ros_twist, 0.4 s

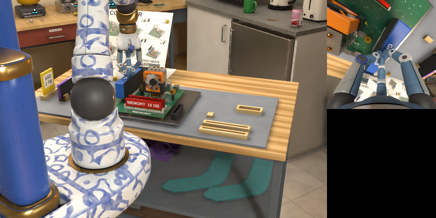R 453 285 119, 0 1 -100, -38 93 1, 2, tips 0 -5 147, 11 7 147, -7 4 148. Base. Camera -520 -761 638, 67 61 -43, 67 -74 -2

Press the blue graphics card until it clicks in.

twist: {linear: {x: -0.001, y: -0.005, z: -0.023}, angular: {x: 0.01, y: 0.00, z: 0.00}}
gripper: {position: 0.000}
thumb: {thumb_x: 0.000, thumb_y: 0.004, thumb_z: -0.004}
index: {index_x: -0.014, index_y: -0.009, index_z: -0.005}
middle: {middle_x: 0.006, middle_y: -0.004, middle_z: -0.003}
cmd_vel: {linear: {x: 0.000, y: 0.000}, angular: {z: 0.000}}
